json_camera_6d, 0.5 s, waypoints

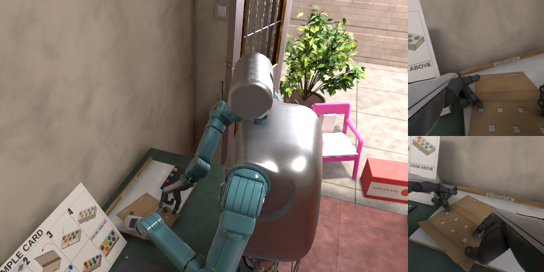R -141 306 1453, -11 99 6, -88 -13 47, 12, tips 16 27 123, 16 65 123, 6 44 73. L -249 354 1388, 12 43 90, 97 16 -20, 0, tips 52 -87 90, 17 -47 124, 6 -44 74. Base. Camera 1117, 1 -82 -58
{"right": {"position": [-0.141, 0.306, 1.453], "rotation": [-0.470, 0.002, -0.882, -0.875, -0.130, 0.466], "gripper": 0.012, "thumb": [0.016, 0.027, 0.123], "index": [0.016, 0.065, 0.123], "middle": [0.006, 0.044, 0.073]}, "left": {"position": [-0.249, 0.354, 1.388], "rotation": [0.232, -0.889, 0.395, 0.966, 0.162, -0.202], "gripper": 0.000, "thumb": [0.052, -0.087, 0.090], "index": [0.017, -0.047, 0.124], "middle": [0.006, -0.044, 0.074]}, "base": [0.000, 0.000, 0.000]}

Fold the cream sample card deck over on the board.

{"right": {"position": [-0.134, 0.322, 1.435], "rotation": [-0.470, 0.007, -0.883, -0.877, -0.121, 0.466], "gripper": 0.032, "thumb": [0.015, 0.017, 0.124], "index": [0.015, 0.083, 0.125], "middle": [0.006, 0.044, 0.074]}, "left": {"position": [-0.264, 0.347, 1.401], "rotation": [0.231, -0.889, 0.397, 0.966, 0.159, -0.206], "gripper": 0.000, "thumb": [0.024, -0.047, 0.083], "index": [0.019, -0.035, 0.119], "middle": [0.006, -0.044, 0.075]}, "base": [0.000, 0.000, 0.000]}
